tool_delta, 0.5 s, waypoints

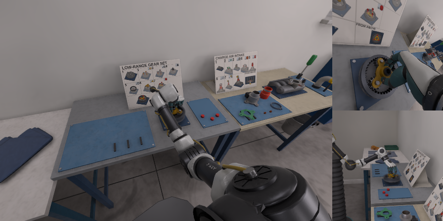R 47 562 607, -1 100 1, 44 -1 90, 32, tips 15 22 124, 23 68 126, 6 70 124, -10 43 56, -22 42 51. Base. Head -33 43. Camera 640, 0 69 72, 100 0 0

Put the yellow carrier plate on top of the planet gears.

R500500499500500500505t500496500i500504500m500503500r500500500l501499501 B500500500
